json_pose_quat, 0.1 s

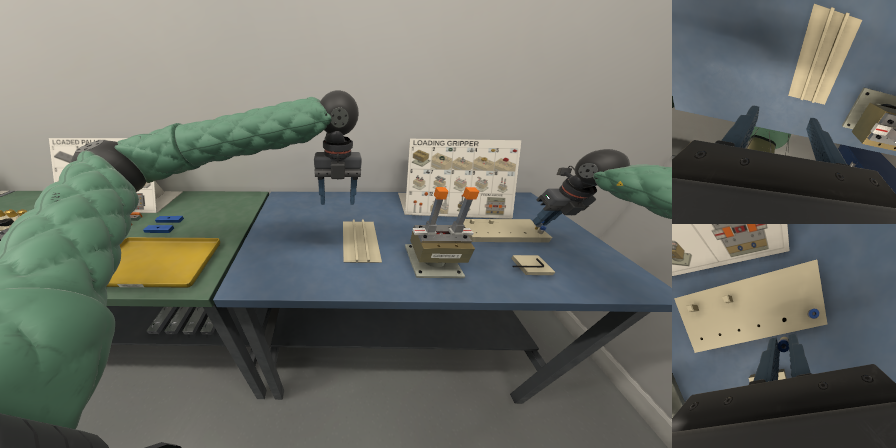R 875 -491 95, 26 5 -96, 21 -98 0, 15. L 665 135 212, 0 0 -100, 23 -97 0, 68. Base. Camera 150 18 509, 79 19 -58, 23 -97 0
{"right": {"position": [0.875, -0.491, 0.095], "rotation": [0.013, -0.985, -0.105, -0.134], "gripper": 0.015}, "left": {"position": [0.665, 0.135, 0.212], "rotation": [0.002, -0.993, -0.116, 0.002], "gripper": 0.068}, "base": [0.000, 0.000, 0.000]}

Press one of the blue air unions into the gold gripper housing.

{"right": {"position": [0.830, -0.474, 0.114], "rotation": [0.013, -0.985, -0.105, -0.133], "gripper": 0.000}, "left": {"position": [0.664, 0.135, 0.212], "rotation": [0.001, -0.993, -0.116, 0.002]}}
